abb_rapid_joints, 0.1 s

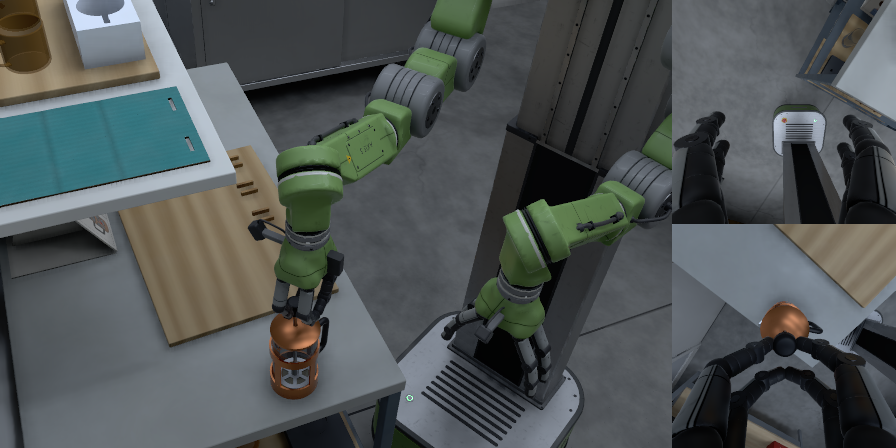R joints -11 19 62 28 127 138 -56, 599 -94 1045, 0 0 -100, -97 -25 0, 21, tips 19 -17 147, 18 20 147, -18 6 143, -18 -5 143. L joints -8 -32 78 67 122 146 -141, 435 145 986, 1 -2 -100, -2 -100 2, 126, tips 18 74 147, 18 -74 147, -18 -74 147, -18 74 147. Torso joints 801. Base. Camera 1134 372 1901, -57 -44 -69, -65 76 4
T_ROB_R: MoveAbsJ [-11.5,18.5,62.2,27.6,127.0,138.3,-55.6], vmax, fine, tool0;
T_ROB_R: g_MoveTo 20.8;
T_ROB_R: Set_thumb [19.0,-16.9,146.8];
T_ROB_R: Set_index [18.4,19.9,146.6];
T_ROB_R: Set_middle [-18.4,6.3,142.7];
T_ROB_R: Set_ring [-18.4,-5.2,142.5];
T_ROB_L: MoveAbsJ [-8.0,-31.9,78.0,66.7,122.5,145.8,-141.0], vmax, fine, tool0;
T_ROB_L: g_MoveTo 126.1;
T_ROB_L: Set_thumb [18.4,74.0,146.6];
T_ROB_L: Set_index [18.4,-74.1,146.5];
T_ROB_L: Set_middle [-18.4,-74.1,146.5];
T_ROB_L: Set_ring [-18.4,74.1,146.5];
Set_torso [801.4];
Set_base [0.0,0.0,0.0];

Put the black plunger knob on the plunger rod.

T_ROB_R: MoveAbsJ [-11.4,18.2,62.5,27.7,126.9,138.4,-55.7], vmax, fine, tool0;
T_ROB_R: g_MoveTo 5.3;
T_ROB_R: Set_thumb [19.2,-1.9,140.8];
T_ROB_R: Set_index [16.4,-2.1,137.6];
T_ROB_R: Set_middle [-18.4,-2.2,138.6];
T_ROB_R: Set_ring [-18.4,2.9,138.5];
T_ROB_L: MoveAbsJ [-8.0,-32.0,78.0,66.7,122.5,145.8,-141.0], vmax, fine, tool0;
